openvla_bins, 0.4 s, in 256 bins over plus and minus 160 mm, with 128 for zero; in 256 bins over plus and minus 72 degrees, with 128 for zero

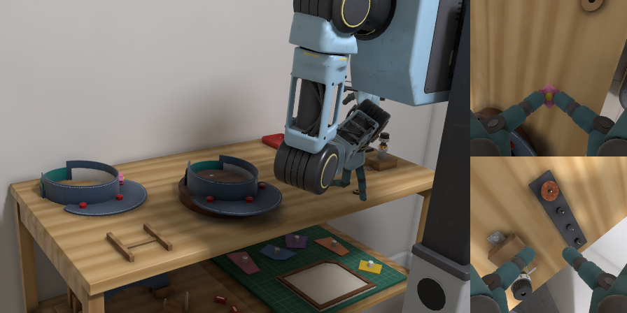R 354 -100 1612, -19 75 64, -4 -66 75, 112, tips 19 -89 118, 19 88 118, -19 23 131, -19 -23 131. L 244 47 1365, -22 59 78, 57 73 -39, 112, tips 18 88 118, 19 -88 118, -19 -12 128, -19 13 128. Base. Camera 1365, 5 -94 -34

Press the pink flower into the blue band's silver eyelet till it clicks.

128 128 128 128 128 128 255 128 128 128 128 128 128 128 128 128 128 128 128 88 131 99 103 139 174 255 128 128 128 128 128 128 128 128 128 128 128 128 128 128 128
